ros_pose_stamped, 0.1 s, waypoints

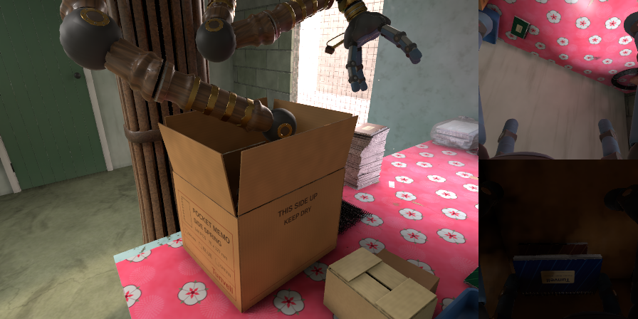R 573 38 69, -1 -2 -100, -77 63 -1, 173, tips 0 -97 180, 86 0 180, 4 96 179, -97 -4 179. L 556 447 435, 53 15 -83, -83 28 -48, 195, tips 0 110 179, 110 0 179, 0 -110 179, -110 0 179. Camera 1082 -361 545, -80 46 -39, 52 86 -4
right_pose: {position: {x: 0.5733, y: 0.0381, z: 0.0694}, orientation: {x: 0.428, y: -0.904, z: 0.007, w: 0.007}}
right_gripper: {position: 0.1734}
right_thumb: {thumb_x: 0.0000, thumb_y: -0.0970, thumb_z: 0.1800}
right_index: {index_x: 0.0858, index_y: 0.0000, index_z: 0.1800}
right_middle: {middle_x: 0.0041, middle_y: 0.0960, middle_z: 0.1790}
right_ring: {ring_x: -0.0969, ring_y: -0.0037, ring_z: 0.1790}
left_pose: {position: {x: 0.5565, y: 0.4470, z: 0.4348}, orientation: {x: -0.591, y: 0.753, z: -0.109, w: 0.269}}
left_gripper: {position: 0.1954}
left_thumb: {thumb_x: 0.0000, thumb_y: 0.1097, thumb_z: 0.1788}
left_index: {index_x: 0.1098, index_y: 0.0000, index_z: 0.1788}
left_middle: {middle_x: 0.0000, middle_y: -0.1098, middle_z: 0.1788}
left_ring: {ring_x: -0.1098, ring_y: 0.0000, ring_z: 0.1788}

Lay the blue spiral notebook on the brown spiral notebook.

right_pose: {position: {x: 0.5773, y: 0.0387, z: 0.0373}, orientation: {x: 0.424, y: -0.906, z: 0.007, w: 0.003}}
right_gripper: {position: 0.1581}
right_index: {index_x: 0.0855, index_y: 0.0000, index_z: 0.1800}
right_middle: {middle_x: -0.0005, middle_y: 0.0898, middle_z: 0.1808}
right_ring: {ring_x: -0.0916, ring_y: 0.0003, ring_z: 0.1805}
left_pose: {position: {x: 0.5564, y: 0.4465, z: 0.4351}, orientation: {x: -0.591, y: 0.753, z: -0.109, w: 0.269}}
